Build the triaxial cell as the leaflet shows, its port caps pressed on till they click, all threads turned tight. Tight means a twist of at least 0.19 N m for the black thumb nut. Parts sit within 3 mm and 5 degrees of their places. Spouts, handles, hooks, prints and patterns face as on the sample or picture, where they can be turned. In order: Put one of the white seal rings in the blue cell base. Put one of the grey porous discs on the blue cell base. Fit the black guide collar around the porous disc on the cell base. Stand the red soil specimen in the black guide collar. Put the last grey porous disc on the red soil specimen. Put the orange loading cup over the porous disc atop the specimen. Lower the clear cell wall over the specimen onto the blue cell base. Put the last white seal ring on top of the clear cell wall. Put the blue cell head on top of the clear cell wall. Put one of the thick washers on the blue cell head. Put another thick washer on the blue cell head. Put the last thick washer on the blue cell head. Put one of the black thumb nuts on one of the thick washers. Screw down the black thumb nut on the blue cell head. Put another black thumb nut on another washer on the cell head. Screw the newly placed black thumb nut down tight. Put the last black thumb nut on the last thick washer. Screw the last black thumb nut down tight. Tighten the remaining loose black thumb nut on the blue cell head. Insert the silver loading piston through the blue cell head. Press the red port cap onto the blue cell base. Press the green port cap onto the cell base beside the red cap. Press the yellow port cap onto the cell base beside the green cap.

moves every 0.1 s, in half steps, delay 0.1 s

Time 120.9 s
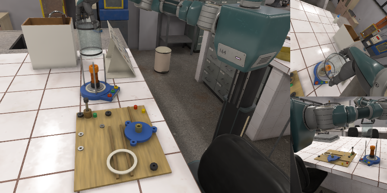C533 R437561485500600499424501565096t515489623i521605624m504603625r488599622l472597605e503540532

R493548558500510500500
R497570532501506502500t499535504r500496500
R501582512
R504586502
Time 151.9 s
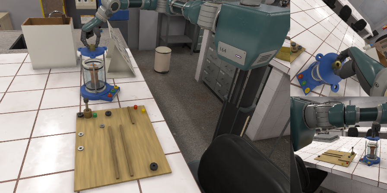C533 R436593500500600499403499476022t515527624i523564626m506564625r490543556l478542551e527548556

R506504498500500500500
hold
R503492498
hold
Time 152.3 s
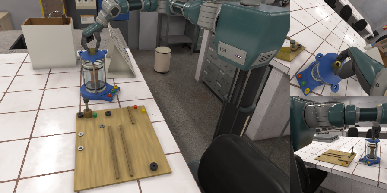C533 R436597500499600499403499476022t515527624i523564626m506564625r490543556l478542551e527548557

hold
Rt502524492
hold
hold
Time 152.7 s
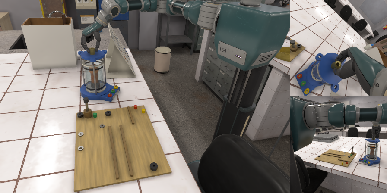C533 R435597500499600499403499476022t515527624i523564626m506564625r490543556l478542551e527548557

hold
hold
R506492498
hold
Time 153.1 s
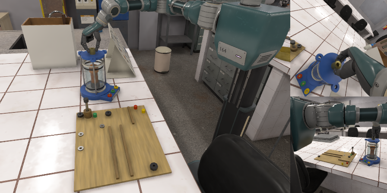C533 R435597500499600499403499476022t514527624i523564626m506564625r490543556l478542551e527548557

hold
hold
R503496498501498502500
R503500498502496503500
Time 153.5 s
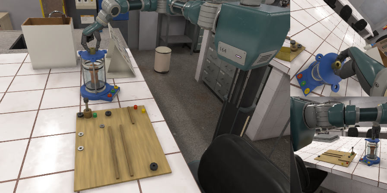C533 R436597500499600499403499476022t514527624i523564626m506564625r490543556l478542551e527548557

R503504498502498503500
R503504498
R503506498501500502500
R504506499
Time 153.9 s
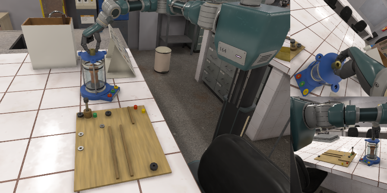C533 R435598500498600500403498474022t514527624i523564626m506564625r490543556l478542551e527548557

R506506498
R506504498
R506506498
R504506499
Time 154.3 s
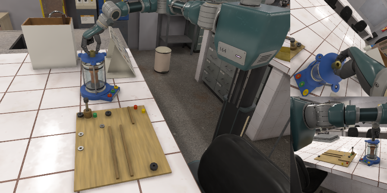C533 R435601500497600501403498474022t514527624i523564626m506564625r490543556l478542551e527548557

R504506499
R503506498
R505506496
R504504499
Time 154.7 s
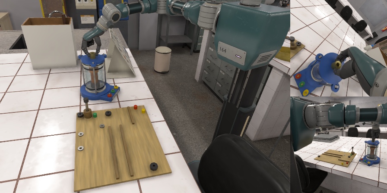C533 R435603500497600501403498474022t514527624i523564626m506564625r490543556l478542551e527548556

R504504499
R504504499
R505502496
R506500498
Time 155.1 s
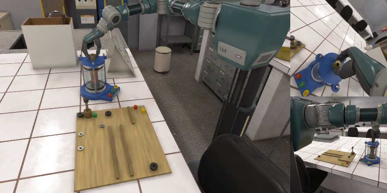C533 R435605500497600501403497474022t514527624i523565626m506564625r490543556l478542551e527549556

R504494499
hold
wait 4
R506498498t501516496i499490497m500494498
Rt500504499i500498499m500498499
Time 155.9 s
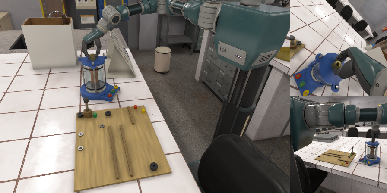C533 R435605500497600501403498474022t514528624i523565626m506564625r490543556l478542551e527549556

Rt500499500i500501500m500501500
Rt500498500i500501500m500501500
Rt500498500i499501500m500501500
Rt500497500i499502500m500502500
Rt501494500i499507499m500506499r500499502l500499501
